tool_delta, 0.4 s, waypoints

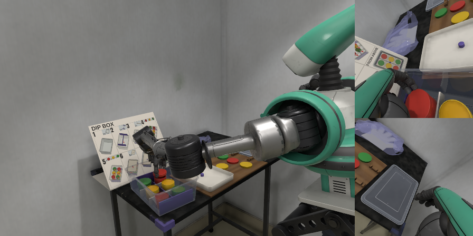R 560 342 1238, 0 100 1, -66 -1 75, 96, tips 15 -12 123, 21 106 124, 4 106 125, -13 107 122, -28 104 102. L -102 479 991, 0 100 0, -25 0 -97, 54, tips 15 -12 125, 24 -81 125, 6 -81 125, -10 -42 56, -22 -41 51. Base. Camera 1341, -1 24 97, 100 5 0

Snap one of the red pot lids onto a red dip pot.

R500500500t500500500i500500500m500500500r500500500l500500500 L501500518500501499486t501488499i499506499m500505500r500500500l501501501 B500499500
